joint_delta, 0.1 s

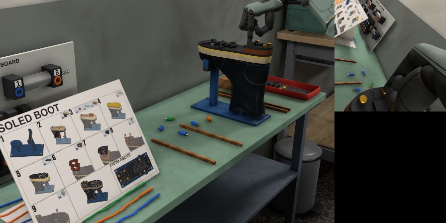R joints -26 33 83 52 -98 -63, 532 416 1091, -6 27 -96, -26 93 27, 0, tips 27 53 97, 23 58 149, 8 53 90, -13 48 80. Torso joints 763. Base. Camera -1047 582 1453, 92 8 -38, 8 -100 0

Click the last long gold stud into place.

R499496481492509487500t501501500i499501500m500500500r500500500 T499 B500500500
